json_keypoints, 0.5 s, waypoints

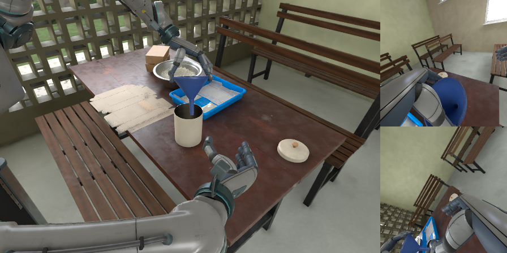R 677 48 286, -36 93 -1, 87 33 -36, 70, tips 15 5 122, 21 90 123, 4 90 123, -13 90 119, -28 91 104. L 542 336 282, 15 -43 -89, -97 -22 -6, 93, tips 16 16 118, 21 -106 118, 4 -104 122, -13 -105 120, -28 -98 100. Camera 670 -323 624, -15 77 -62, 98 20 1
{"right": {"points": [720.0, -64.1, 286.9, 638.0, 33.3, 301.8, 716.7, 62.8, 269.7], "thumb": [14.8, 4.8, 122.1], "index": [21.0, 89.8, 122.6], "middle": [4.3, 89.6, 123.2], "ring": [-12.6, 90.5, 119.4], "little": [-28.2, 91.0, 103.6]}, "left": {"points": [523.8, 387.9, 389.4, 487.0, 323.8, 279.2, 597.1, 349.1, 285.8], "thumb": [15.5, 16.2, 118.4], "index": [21.1, -106.3, 117.9], "middle": [3.9, -104.3, 122.4], "ring": [-12.7, -104.8, 119.8], "little": [-28.3, -97.5, 100.4]}}

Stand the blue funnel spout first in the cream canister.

{"right": {"points": [719.9, -63.9, 287.0, 638.0, 33.5, 301.9, 716.6, 63.0, 269.9], "thumb": [15.2, 3.8, 121.8], "index": [21.0, 89.4, 122.6], "middle": [4.4, 89.2, 123.0], "ring": [-12.6, 90.7, 119.4], "little": [-28.1, 91.3, 103.8]}, "left": {"points": [520.5, 372.2, 390.9, 470.7, 351.6, 269.9, 580.9, 370.3, 273.1], "thumb": [14.6, 10.2, 120.4], "index": [20.8, -100.7, 120.0], "middle": [4.1, -101.4, 123.2], "ring": [-12.2, -103.3, 119.9], "little": [-28.3, -98.3, 100.2]}}
